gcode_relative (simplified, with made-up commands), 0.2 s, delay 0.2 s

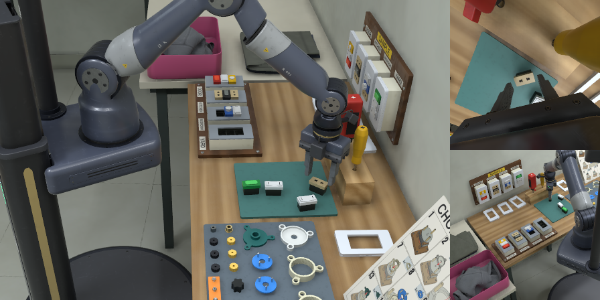R 478 -336 61, 0 1 -100, 45 -89 -1, 54. Base. Camera -271 -1237 943, 38 72 -58, 89 -46 2

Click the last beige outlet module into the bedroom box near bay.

G91 G1 X-0.4 Y1.0 Z-8.9 A-0.1 B0.2 C0.3 S53.7
